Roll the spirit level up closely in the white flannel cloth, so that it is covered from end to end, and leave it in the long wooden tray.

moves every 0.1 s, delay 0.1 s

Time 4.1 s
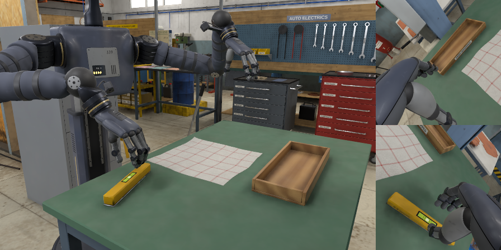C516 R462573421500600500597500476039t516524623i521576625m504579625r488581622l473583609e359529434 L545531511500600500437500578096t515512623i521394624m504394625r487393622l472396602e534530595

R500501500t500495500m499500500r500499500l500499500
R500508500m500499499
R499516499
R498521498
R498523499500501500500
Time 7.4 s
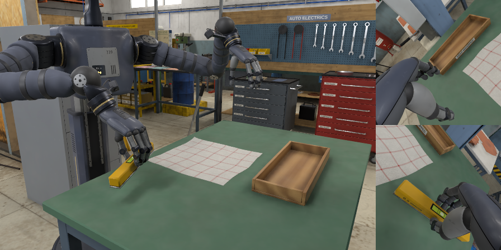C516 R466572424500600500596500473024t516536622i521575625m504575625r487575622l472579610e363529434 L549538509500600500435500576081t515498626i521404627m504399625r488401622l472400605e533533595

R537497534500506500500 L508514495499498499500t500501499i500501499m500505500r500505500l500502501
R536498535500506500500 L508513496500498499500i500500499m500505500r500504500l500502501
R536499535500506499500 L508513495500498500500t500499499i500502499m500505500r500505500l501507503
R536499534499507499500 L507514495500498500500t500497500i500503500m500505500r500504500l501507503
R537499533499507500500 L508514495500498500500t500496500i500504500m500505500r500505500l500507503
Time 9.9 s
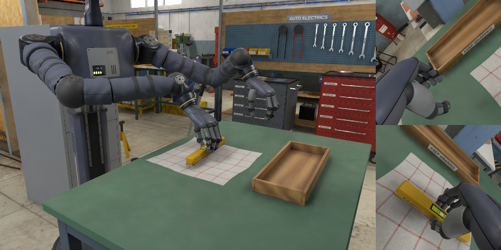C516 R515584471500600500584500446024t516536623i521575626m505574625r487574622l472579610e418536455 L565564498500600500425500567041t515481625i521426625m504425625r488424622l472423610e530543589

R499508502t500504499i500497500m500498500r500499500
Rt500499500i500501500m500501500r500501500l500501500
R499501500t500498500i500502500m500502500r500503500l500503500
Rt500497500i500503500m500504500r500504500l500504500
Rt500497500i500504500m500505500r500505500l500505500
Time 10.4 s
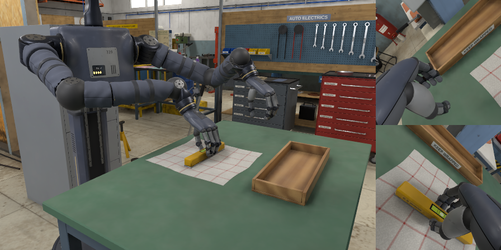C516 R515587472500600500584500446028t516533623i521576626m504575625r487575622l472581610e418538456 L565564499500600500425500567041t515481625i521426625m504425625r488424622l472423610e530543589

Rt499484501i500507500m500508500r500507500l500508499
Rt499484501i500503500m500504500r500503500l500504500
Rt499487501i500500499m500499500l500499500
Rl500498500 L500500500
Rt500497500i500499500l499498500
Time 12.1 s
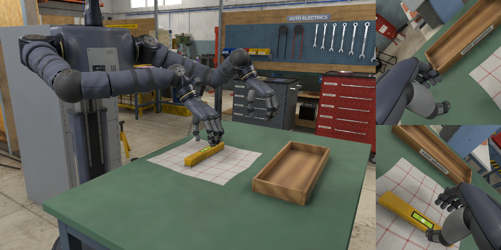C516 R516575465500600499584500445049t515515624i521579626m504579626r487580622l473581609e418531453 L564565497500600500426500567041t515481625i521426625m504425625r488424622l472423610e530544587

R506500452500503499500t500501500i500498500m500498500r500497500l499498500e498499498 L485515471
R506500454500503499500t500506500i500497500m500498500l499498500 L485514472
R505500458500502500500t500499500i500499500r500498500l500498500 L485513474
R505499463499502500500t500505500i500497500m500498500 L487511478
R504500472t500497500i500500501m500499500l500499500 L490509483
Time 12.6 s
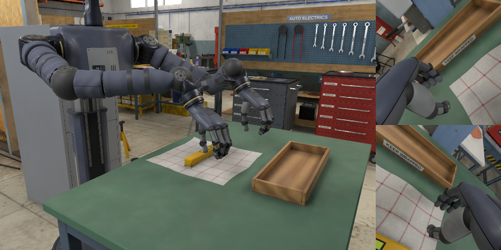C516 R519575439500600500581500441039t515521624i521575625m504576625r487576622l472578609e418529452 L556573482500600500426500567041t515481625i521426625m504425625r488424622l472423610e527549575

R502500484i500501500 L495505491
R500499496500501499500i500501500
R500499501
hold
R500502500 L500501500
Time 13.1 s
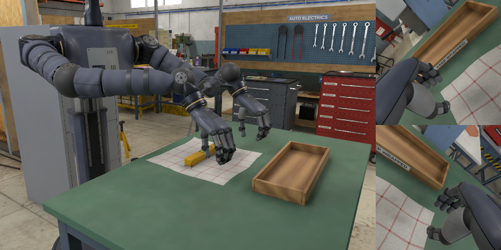C516 R520575432501600500580500440041t515519624i521575626m504575625r487575622l472578609e419528452 L553575477501600500426501567041t515481625i521426625m504425625r488424622l472423610e525550571

R501510501 L500510500
R501519502 L500520501
R501526502 L500526501
R500528501 L501527500e497507505
R500522500 L500522500
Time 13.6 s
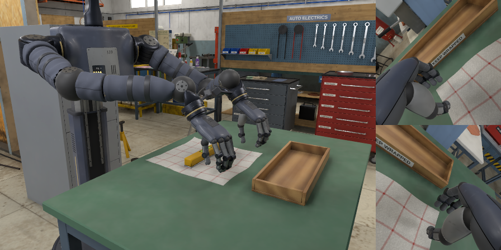C516 R520583432501600500580500440041t515519624i521575626m504575625r487575622l472578609e420531454 L553583477501600500426500567041t515481625i521426625m504425625r488424622l472423610e524553572

R499515500 L500514500
R500507501 L499507500
hold
L500503500
Rm499501500 Lt500501500
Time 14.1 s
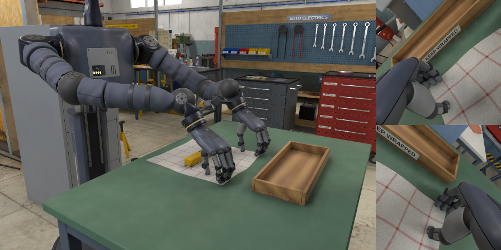C516 R520589433501600500580499440041t515519624i521575626m504574625r487575622l472578609e420534455 L553589477501600500426501567040t515480624i521426625m504425625r488424622l472423610e523554573

Ri500499500m499500500r500498500l500497500 L500503500t500499500r500503500l500502500
R498503501t500504500i500497500m500499500r500494500l500493500 L498503502t500495499i500503499m500501500r500506500l500506500
R495504503t501509499i500495499m500498500 L496504503t501490498i500505499m500502499
R495504503t501511499i500493499m500497500r500496500 L496504503t501489498i500506499m500503499
R496504502t501509498i500494499m500496499r500497500l500498500 L497503503500500500500r500502500
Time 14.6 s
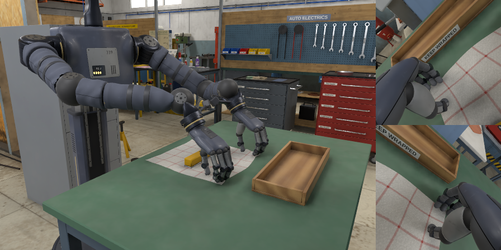C516 R520589433501600500580499440035t515523624i521572625m504574625r487570622l472572609e419534455 L552589478501600499426501567034t515476623i521428625m504426625r488430622l472428610e523555574

R497504501500500500500t501507499i500495500m500496500r500497500l500497500 L498503502t500495499i500504500m500502500r500502500l500502500
R497504501t500505499i500496500m500496500r500496500l500496500 L498503502500500500500t500496500i500503500m500503501r500503500l500503500
R497503502t500504500 L497503503i500503500
R496504502t500504500i500497500m500497500r500496500l500497500 L497503503t500497500i500503500m500503500r500503500l500503500
R497504501500500500500i500497500m500497500l500497500 L498503502500500500500t500497500i500503500m500503500r500503500l500503500
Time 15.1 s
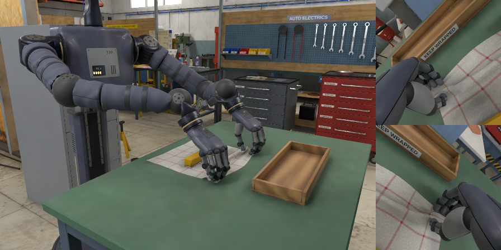C516 R518589434502600499580498440016t516534622i521564624m504567624r487565622l472567609e417535453 L551589479501600498426502567018t516466622i521435624m504431624r488433622l472431610e523555575

R497504501t500503499i500496499m500497500r500497500l500496500 L498503502t500497499i500503500r500503500l500503500
R497504501t500503499i500496499m500497500r500497500 L498503502t500497499i500503500m500502500l500503500
R497503501500500501500l500497500 L498503502t500497500i500503500m500502500r500502500
R497503501t500502500r500498500 L498503502500500500500t500498500r500502500
R497503501500500500500t500502500i500499500m500499500r500498500 L498503502t500498500i500502500m500502500r500502500l500502500
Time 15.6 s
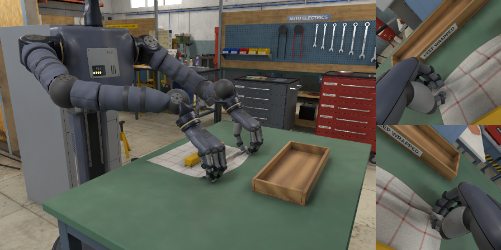C516 R517590435502600499580497440007t516538621i521559624m504562624r487560622l473562609e415535452 L549589480502600498426503567009t516462622i521439624m504435624r488437622l472436610e523556577

R497503501i500499500 L498503502t500498500i500502500r500502500l500502500
R497503501499500500500i500498500l500499500 L498503502501500499500m500502501r500502500l500502500
R498503501t500501500m500499501r500499500l500498500 L499503502500500499500t500498500i500502500r500502500l501502500
R498503501500500500500 L499503502t500498499i500502500m500502500r500502500l501502500
R498503501500500499500t500501500i500499500r500499500 L498503502500500500500t500498499i500502500r500502500l500502500
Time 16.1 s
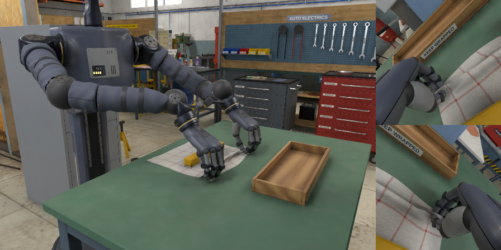C516 R516590436503600497580496440004t516540621i521558624m504560624r487558622l473560609e414536451 L549589480503600497426505567004t516459622i521442624m505438624r488441622l472439610e523556578

R497503501t500502500i500498500m500499500r500498500l500499500 L498503502500500499500t500498500i500502500m500501500r500502500l500502500
hold
Ri500498500l500499500 Lt500498500m500501500
Rt500502500i500498500m500499501r500499500l500498500 Li500502499m500502500r500502500l500501500
Lt500498499l500502500
Rt500503499i500497499m500498500r500499500 Li500503499
Rm500498500r500498500l500499500 Lt500498499
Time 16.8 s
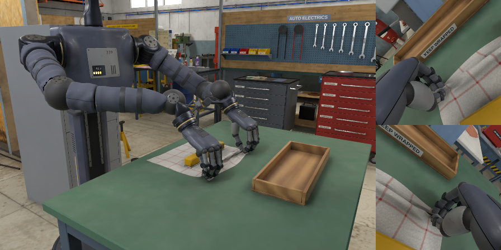C516 R515589436505600497580494440001t517541622i521556624m504559624r487556622l473558609e413536450 L548590481504600496426506567000t516457622i521443624m505440624r488444622l472441610e522557579

Rt500504499i500497499l500499500
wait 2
Ri500496499m500499500r500499500l500499500
Rt500507498i500495499m500498500 L500502500t500494498i500504499m500501500
R500502499t500508497i500494499 L500501500
R500501499i499494498m500498500r500499500l500499500 L500500500t500494498i500505499
R500500500t500509497i499493498l500498500 L501500500t500493498m500502500r500501500
R499499500r500499500 L501499500
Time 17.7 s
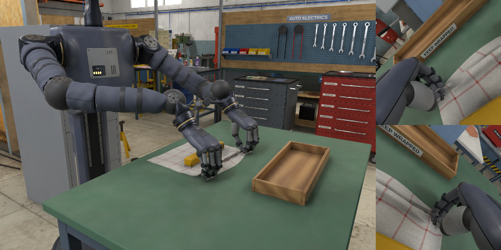C516 R515589436505600497580495440000t516543622i521555625m504555624r487553622l473555609e413536450 L548589481504600496426506567000t516457621i521444624m505442624r488445622l472443610e522557579

Rm500498500r500499500 L500498500i499506498l500501500
R498495501t501509496i500492497m500498499r500498500l500499500 L498494502t500493497i499507498m500502499r500501500l500502500
R495488503499500500500m500498499 L495488504
R492481506t501510496e492498494 L492483506t501492497r500501500
R489479508e490498493 L489480508
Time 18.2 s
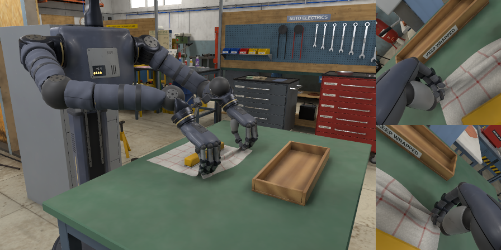C516 R514587437504600497580495440000t516543622i521555625m504554624r487551622l473553609e411535449 L547587482504600496426506567000t516456622i521444625m505444624r488446622l472444610e523556580

R487480509e489494491 L489480508
R488481508 L490482508
R492486506 L492487506r500501500
hold
R499499501
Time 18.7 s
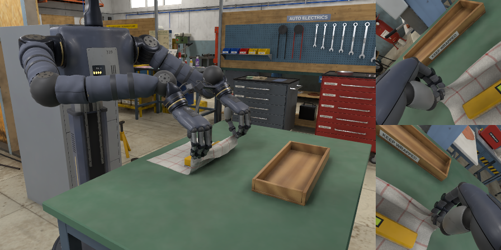C516 R509577441504600496580494440000t516543622i521555625m504553624r487550622l473553609e406533445 L542577486504600496426506567000t516456622i521444625m505444624r488447622l472445610e525554582

hold
R500500500
hold
hold
hold
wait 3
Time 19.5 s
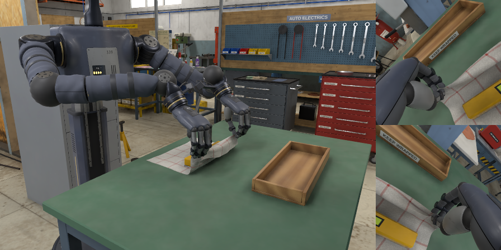C516 R509577441504600496580495440000t516543622i521555625m504553624r487550622l473553609e406532445 L542577486504600496426506567000t516456622i521444625m505444624r488447622l472445610e525554582

hold
R492496506 L492495506
R483492512 L484492512
R476493517 L477493517
R473498520 L474498519
R474507519 L475506518
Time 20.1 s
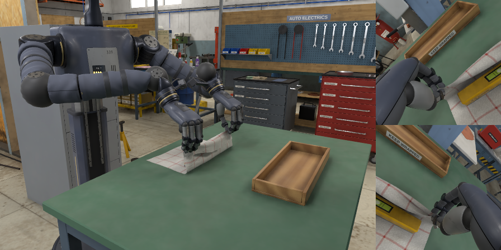C516 R501574447505600496580494440000t516543622i521555625m504553624r487550622l473553609e402532442 L534575491504600496426506567000t516456622i521444625m505444624r488447622l472445610e525554585

R477514517 L479512516
R481518514 L482516513
R485517511t501509497 L485517510e496503512
R490516508t500506498i499494498m500499500r500501500l499501500e493512502 L490515507
R494513505t500497501i499500500m500503501r500506500l499505500 L494512505
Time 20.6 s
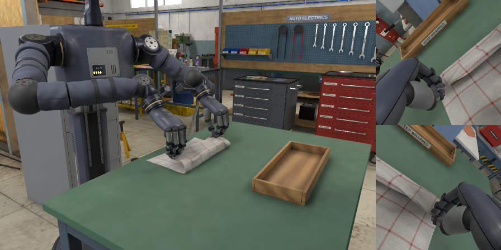C516 R491581454504600496580494440000t516543622i521555625m504554624r487550622l473553609e393537440 L525581498504600496426506567000t516456622i521444625m505444624r488447622l472445610e522556593

R496508503t499492502i500503500m500505501r500508500l500508500 L496507503t500496498i500505498m500500501r500498500l500499500
R497503501t500490502i500505500m500507501r500508500 L497504502t500505501i500499499m500496501r499493500l500494500
R497502502t500491501i500507500m500506500r500507500l500507500 L497502502t499511502i500495500m499494501r500491500l501494499
R497501502i500504500m500503500 L497501503t499512503i500494501r500492500l500494499
R496500503t500495500i500504500m500504500r500505500l500506500 L496500503t500511502i500493501m500495501r500493500l500493500
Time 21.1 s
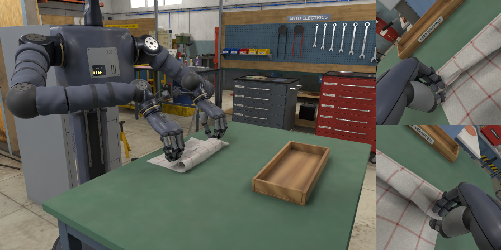C516 R489585456504600496580494440012t515534624i521560625m504561625r487560622l473562609e392540441 L523585500504600496426506567004t515461623i521442624m504440625r487441621l473440609e521557595

R495499504t500496500i500504500m500504500r500504500 L496499503l500494500
R494499504t500495500i500505500m500505500r500505500l500505500 L494499504t500506500i500495500m500495500r500495500l500493500
R493497505 L493497505t500502500i500498500m500497500r500498500l500497500
R492488507t500496500i500504500m500504500r500504500l500504500 L491488507t500504500i500496500m500496500r500496500l500496500
R490481508501499500500t500496500i500504500m500504500r500504500l500504500 L489481508m500497500l500497500
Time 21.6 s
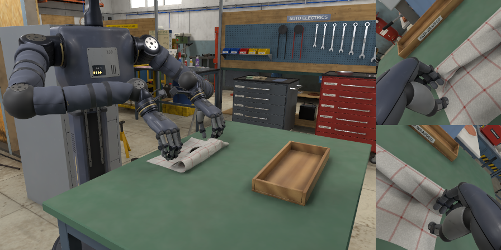C516 R486584458504600496580495440025t515527624i521567625m504567625r487567622l473569609e390540440 L520584502504600496426506567024t515473625i521434625m504434625r488433621l473431609e521558596

R486481510501497501500t500495500i500504500m500505500r500505500l500505500 L486482510501500501500t500505500i500495500m500495500r500495500l500495500
R484486511501496503500t500496500i500504500 L483487512502500503500t500503500i500497500m500497500r500498500l500497500
R485491511502495503500t500495500i500504500m500504500r500504500l500504500 L483491512502500503500t500505500i500495500m500495500r500495500l500495500
R487495509502495503500t500497500 L485494511502500502500
R492497506 L491497507
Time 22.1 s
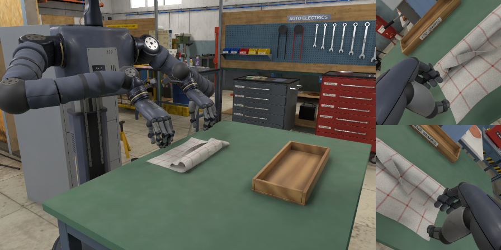C516 R479576464502600499583498445037t515521624i521573625m504573625r487574622l473576610e386536438 L512577508501600498426502567035t515478625i521428625m504428625r487427622l473425609e522556596

L496499502
R500500500
hold
R500501499t500502500i500498500m500498500r500498500l500498500 L500501500
R500508497t500505499i500499500m500499500 L497508499500497500500
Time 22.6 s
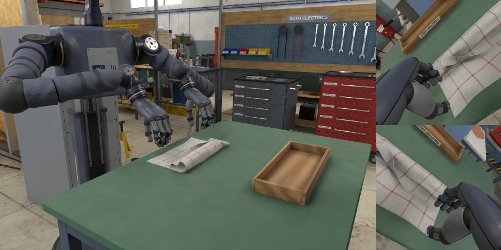C516 R477576465500600500585500447040t515519624i521574625m504575625r487575622l473577610e385535438 L510576510501600499426501567040t515481625i521425625m504425625r487424622l473423609e522557596

R500517494500501500500t500502500i500498500m500498500r500498500 L495517498500494500500
R500526494t500503500m500499500l500499500 L496525497500495500500
R500529497t501506499i500497500m500499500 L498529498500497500500e494507505
R500524499t500501500i500500501 L499524500
R500517501t500504500i500498500m500498500r500498500l500498500 L500516501t500499500i500501500m500502500r500502500l500501500
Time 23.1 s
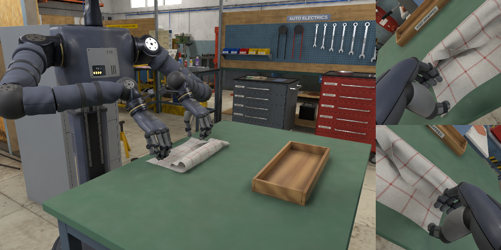C516 R477587463500600500584500446031t515526624i521571625m504572625r487573622l473575609e384540439 L508587509501600500421501562040t515481625i521425625m504425625r487424622l473423609e519561596

R501508500t500499501i500499500m500500501 L500508500
R501504499500501500500t500504499i500497499m500499500r500494500l500494500 L501504500t501497500i500503500m500503500r500503500l500503500
Rt501508498i500495499m500497499l500494500 L503505499t501495500i500502500m500501500r500505500l500506500
R502504498500500500500t501510498i500494499r500496500 L503505498t501490498i500504499m500501499r500505500
L503505498t501486497i500505499m500502499
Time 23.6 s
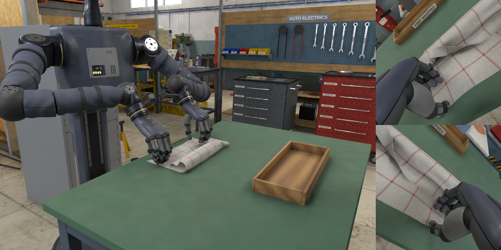C516 R477589463501600499584499445022t516531623i521567624m504570624r487567622l473569610e384542439 L508589509500600499421501562037t515480624i521428625m504428625r487429622l472428609e518561598

R501503499i500497500m500498501r500498500l500498500 Lt501488498r500502500l500502500
R501503499t500502500i500497500r500498500 L502504499500500499500i500503500m500502500r500502500
R501503499t500502500i500497500m500498500r500497500l500498500 L502503500t500497500i500502500m500502500r500502500l500502500
R501503500500500500500t500503500i500497500l499498500 L502503500t500497500i500503500m500502500r500503500l500503500
R501503500m500498500r500497500l499497500 L502503499500500500500m500502500l500503500
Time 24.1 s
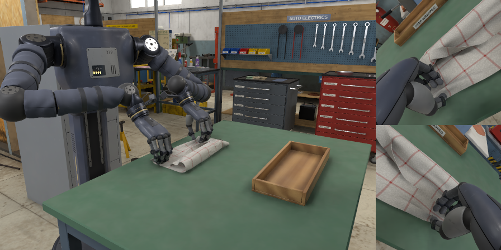C516 R478589462502600499584498446013t516537622i521563624m504566624r487564622l473566610e384542439 L509589508501600499421502561019t516466622i521433624m504431624r487433621l472431609e518561597

R501503500t500502500i500498500 L502503499t500497499i500502500m500502500r500502500l500503500
Rt500502499i500497499m500498500r500498500l500498500 Li500502500m500502500r500502500
R501503499500500500500t500502499m500498500r500498500l500498500 L502503499500500500500t500498500r500502500l500502500
Ri500498500 L502503499500500499500i500501500
R500503499500500500500 Lt500499500i500501500m500501500r500502500
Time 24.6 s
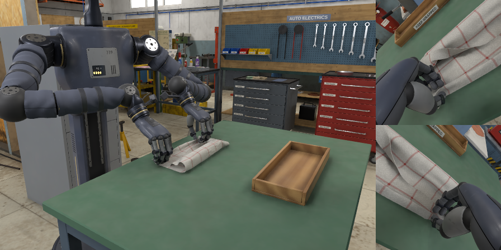C516 R479590462503600499584497446005t516541621i521559623m504562623r487560622l472562610e384542440 L510590507502600497421503561010t516462621i521438624m504435624r487437621l472435609e518561598

R501503499 L501503500t500499500l500502500
R501503499499500500500t500501500i500499500r500499500l500499500 L502503499500500500500t500499500
Rm500500501 L502503499500500499500r500501500
R501502499500500499500t500502500 L502502499500500499500i500500501m500501501
R501502499500500499500l500499500 L502502499500500499500
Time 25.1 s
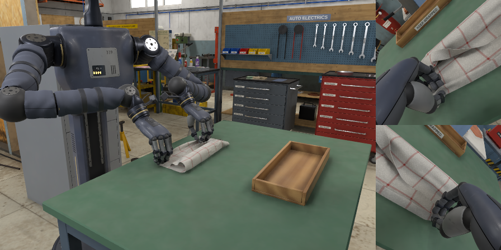C516 R479590462504600497584495446003t516541621i521557623m504561624r487559622l472561610e384542440 L511590507504600497421505561007t516460621i521439623m504436624r488439621l472437609e518561598

Ri500499500m500500501r500499500 Lt500499500i500501500r500501500l500501500
Rl500499500 L501503500500500500500t500498500i500501500m500501500r500502500l500502500
Rt500501500r500499500l500499500
Ri500499500m500500501r500499500l500499500 Lm500501500
Rl500499500 Lt500499500i500501500r500501500
Rt500501500r500499500 Ll500501500
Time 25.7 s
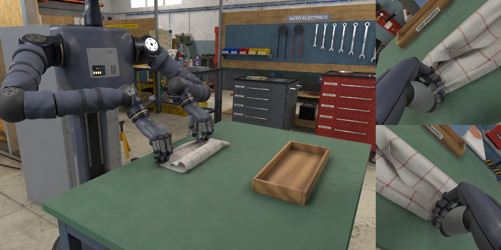C516 R480590461505600497584494446000t517543621i521556624m504559624r487557622l472559610e383542440 L511590507505600496421506561002t516457621i521442623m504439624r488441621l472439609e518561598

Rt500502500i500499500l500499500 Lr500501500
Rr500499500 Lt500499500m500501500
Ri500498500m500499501l500499500 Lr500501500
Rt500504499i500497499m500498500r500499500l500499500 Lt500497499i500502500m500501500l501501500
R500502500t500506498i500496499r500498500l500499500 L500501500t500495498i500503499m500502500
R500501500t500506498i500495499m500498500l500498500
R500500500 L500500500i500503499r500501500
R499499500t501505499r500499500 L499499501
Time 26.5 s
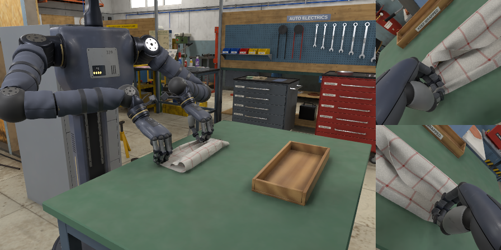C516 R480590461505600497584494446000t516546621i521555624m504556624r487555622l472557610e383542440 L511590507505600496421506561000t516456621i521442623m504442624r488443621l473441609e518561598

R499498500t501506498i499495498m500498499r500499500l500499500 L500498500
R500497500i499494498r500498500l500499500 L501496500t501496499i499504499l500501500
R503492498l500498500 L503492498
R506486496 L505489496t501495499m500501500
R510482494 L508485494i500505499r500501500
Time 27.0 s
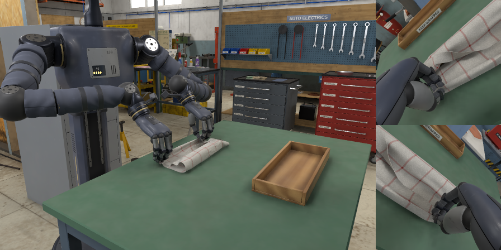C516 R480587461505600497584495446000t515547621i521556625m504556624r487552622l472555610e384541439 L512587506504600497421506561000t516456621i520442624m504442624r488443621l473442609e519561597

R512480493 L510482494m500501500l500501500
R511482494e509493500 L510484494t501494498m500501500r500501500
R509485494e507494500 L509487495i500506498m500502500r500501500l500501500
R505492497e504497500 L505493497r500501500l500501500
Lt501493497r500501500l500501500
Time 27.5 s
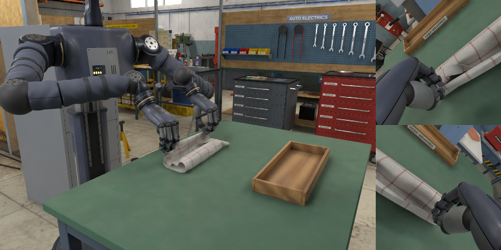C516 R485579458504600497584495446000t515547621i521556625m504556624r487552622l473554610e388537439 L517580504504600497421505561000t516455622i521442624m504444624r488445621l473443609e521558593

Lr500501500l500501500
Li499507498
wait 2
Lm500501500
R501498499 L501498499r500501500
R507493495 L506494496l500501500
R515488490 L512489492
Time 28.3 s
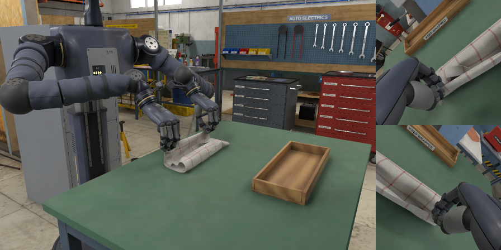C516 R486578457505600497584495446000t515547621i521556625m504556624r487552622l473554610e389536439 L517579503504600497421506561000t515456622i520443625m504444624r488446621l473444609e521558593

R522487486 L520488488
R526491484 L523491486
R527499483 L523499485
R525509484 L521507486t501492497
R520516487 L518513489
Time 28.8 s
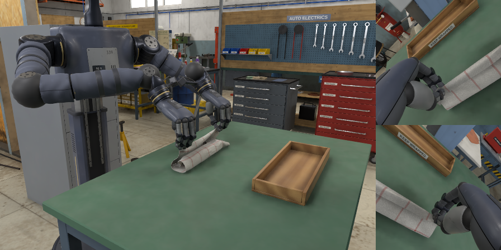C516 R499574449504600498584495446000t515547621i521556625m504556624r487552622l473554610e397532440 L528575496504600497421505561000t515456622i520443625m504444624r488447621l472445609e523556588

R516520490 L514515491
R513520492 L511513493m500501499e500500500
R510517494m500498500 L509510494t501493498
R507511495t501501499i500496498m500499500r500501500l500502500 L507507496t501495499i500505499m500501500
R504506497t500492502i500501500m500503501r500506500l500506500 L504505497t501496499
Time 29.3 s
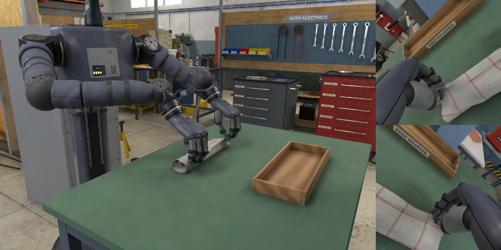C516 R506583444504600498584495446000t515547621i521556625m504555624r487552622l473554610e403535444 L535582492504600497421505561000t515455622i520442625m504444624r488447621l472445609e523556586

R503503498t500487503i500504501m500505501r500508500 L503504498t501500500i500503499m500499500r500498500l500498500
R502501498t500487503i500507501m500506501r500509500l500506500 L502503499t500508501i500498499m500496500r500493500l500493500
R503500498t500491502m500505501l500507500 L503503499t499513502i500495500m500493501r500491500l500491500
R504500498t500494500i500505500m500504500r500504500l500506500 L504503498m500495501
R504500498t500495500i500504500m500504500r500504500l500506500 L504502497t500510501i500494501m500494501r500493500l500493500
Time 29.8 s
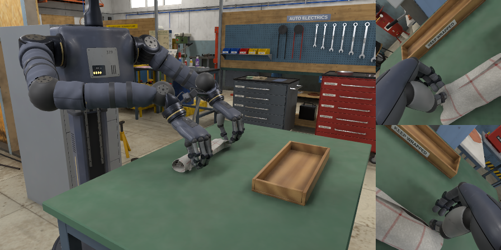C516 R508585443505600497584495446015t515532624i521562625m504562625r487563622l473564610e405536445 L537584491504600497421505561011t515465624i521440625m504439625r488439621l472437609e523557586

R505500497i500503500 L505500496i500495500
R508500495t500495500i500504500m500504500r500505500l500505500 L507500495t500506500i500494500m500495500r500494500l500494500
R510499493i500504500m500504500 L510499493r500497500
R512495491 L514495492t500504500i500496500m500496500r500496500l500496500
R512490490 L515489491t500504500i500496500m500496500r500496500l500496500
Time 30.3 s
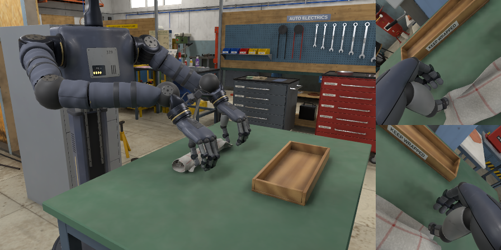C516 R512585440504600497584495446026t514526624i521568625m504568625r487569622l473571610e408535447 L540584488504600497421505561027t515474624i521432625m504433625r488432621l472430609e523557584

R507483491 L511483493t500505500i500496500m500495500r500495500l500496500
R501478493 L505479495t500504500i500496500m500496500r500496500l500496500
R495476492e496492495 L499479495t500505500i500496500m500495500r500496500l500495500
R491477489 L493481494500499500500t500504500i500496500m500496500r500496500
R484479483500500501500 L482486491501498501500t500505500i500495500m500495500r500495500l500496500
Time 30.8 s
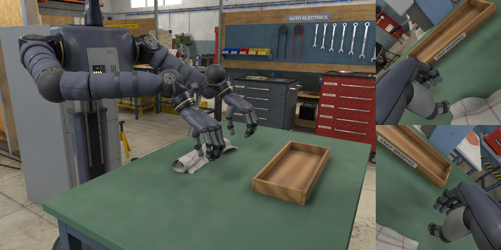C516 R514575436505600497584495446029t514525624i521569625m504569625r487569622l473571610e410530447 L545576484504600497421505561039t515480624i521426625m504426625r488425621l472423609e525553579

R476480478 L472492487501498501500t500504500l500496500
R468480473501500502500 L463495484501498501500t500505500i500496500m500496500r500496500l500496500
R464480469502500502500 L458497483501497501500t500504500i500496500m500496500r500496500l500496500
R462480468 L457498483501497502500t500505500i500495500m500496500r500495500l500496500e490504470
R464481469501500502500 L459499484501497502500m500496500l500496500
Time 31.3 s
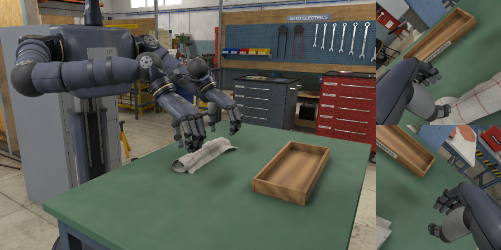C516 R498563422502600499584498446029t514525624i521569625m504569625r487569622l473571610e398525439 L527571477502600498418503557054t514488624i521419625m504418625r487418621l472416609e521555567

R471484474 L466498487501497501500t501504500i500497500m500497500r500497500l501499500
R478488482501500501500 L474498491501498501500l500498500
R488493491 L487499495m500499500l500499500
L496501499
hold
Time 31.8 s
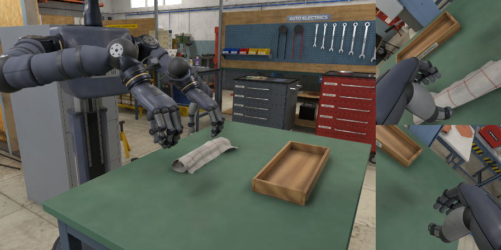C516 R486557411501600500584499446029t514525624i521569625m504569625r487569622l473571610e386521434 L513570471501600500416501554062t515492624i521415625m504415625r487414621l472412609e516556555

hold
hold
Lt500502500i500496501m500498500r500502500
Lt500509501i501489501m501493501r500517495l501509501
Lt500515500i502485500m501486501r501540475l504530495
